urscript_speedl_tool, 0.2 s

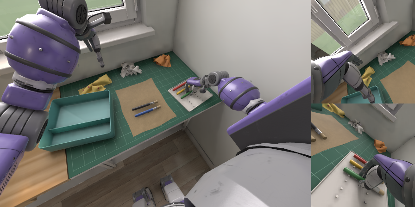R 212 582 471, 0 100 0, -58 0 81, 11, tips 15 33 125, 24 59 126, 6 59 125, -10 40 61. L -230 295 432, 0 100 0, 40 0 -92, 96, tips 15 12 123, 21 -106 124, 4 -106 125, -13 -107 122. Base. Head -23 56. Camera 601, 0 83 55, 100 0 0

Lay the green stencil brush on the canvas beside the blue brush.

speedl(in_tool([0.000, 0.000, 0.000, 0.00, 0.00, 0.00]), a=5) # right
rq_move(255) # right
set_thumb([0.000, 0.000, 0.000]) # right
set_index([0.000, 0.000, 0.000]) # right
set_middle([0.000, 0.000, 0.000]) # right
set_ring([0.000, 0.000, -0.008]) # right
speedl(in_tool([0.000, 0.000, 0.000, 0.00, 0.00, 0.00]), a=5) # left
rq_move(0) # left
set_thumb([0.000, 0.000, 0.000]) # left
set_index([0.000, 0.000, 0.000]) # left
set_middle([0.000, 0.000, 0.000]) # left
set_ring([0.000, 0.000, 0.000]) # left
set_base([0.000, 0.000, 0.00])
set_head([0.00, 0.00])
